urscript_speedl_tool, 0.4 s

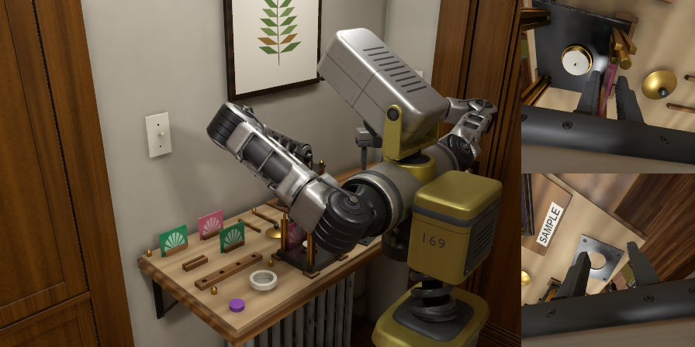R 336 519 1324, 0 100 0, 100 0 0, 48. L 87 608 1126, 0 100 0, -68 0 73, 21. Base. Camera 702, -1 37 93, 100 2 0

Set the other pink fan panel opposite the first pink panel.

speedl(in_tool([0.000, 0.000, 0.000, 0.00, 0.00, 0.00]), a=5) # right
rq_move(143) # right
speedl(in_tool([0.025, 0.048, -0.079, 0.00, 0.00, 0.00]), a=5) # left
rq_move(206) # left
set_base([0.000, 0.000, 0.000])
